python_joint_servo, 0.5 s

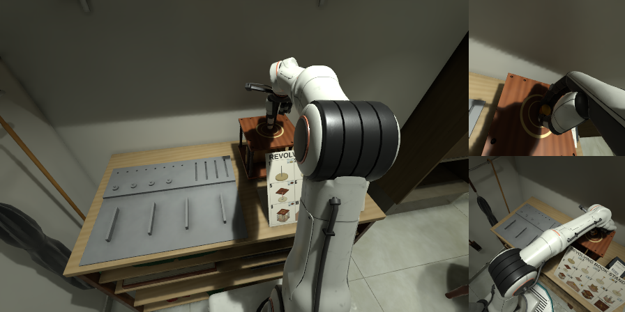R joints 14 17 88 -21 46 4, 724 -161 1084, 0 2 -100, 91 -41 -1, 21, tips 21 46 176, 34 88 179, 9 88 178, -14 60 80, -31 60 72. Torso joints 495. Base. Camera 24 140 1568, 72 -14 -67, -19 -98 0
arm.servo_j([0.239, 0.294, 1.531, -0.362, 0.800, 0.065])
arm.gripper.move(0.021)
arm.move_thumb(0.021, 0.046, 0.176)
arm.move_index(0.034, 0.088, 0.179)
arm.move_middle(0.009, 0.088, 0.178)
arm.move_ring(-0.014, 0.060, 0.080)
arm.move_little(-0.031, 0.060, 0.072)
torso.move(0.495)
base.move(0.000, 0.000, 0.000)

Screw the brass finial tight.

arm.servo_j([0.088, 0.406, 1.375, -0.966, 1.255, 0.880])
arm.gripper.move(0.006)
arm.move_thumb(0.023, 0.060, 0.173)
arm.move_index(0.032, 0.078, 0.176)
arm.move_middle(0.009, 0.081, 0.175)
arm.move_ring(-0.015, 0.060, 0.080)
arm.move_little(-0.030, 0.059, 0.073)
